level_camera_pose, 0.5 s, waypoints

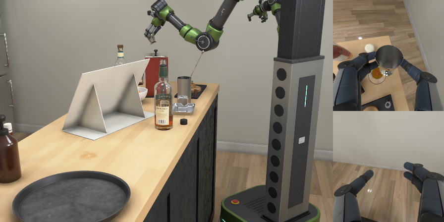R 612 202 2792, 0 54 84, 100 1 -1, 67, tips 0 -43 145, 12 42 146, -12 42 146. L -96 263 2449, -43 80 42, 55 -14 82, 44, tips 0 31 146, 12 -32 146, -12 -28 146. Base. Camera 1491, 0 29 96, 100 1 0
R653551948500554584600501499067t500500500i500500500m500500500 L476566862457580542555486582044t500500500i500500500m500500500 B500500500

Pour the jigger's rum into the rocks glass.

R653551948500554584600501499068i500501500m500501500 L465551867463564568584490554029t500490498i500508499m500508498
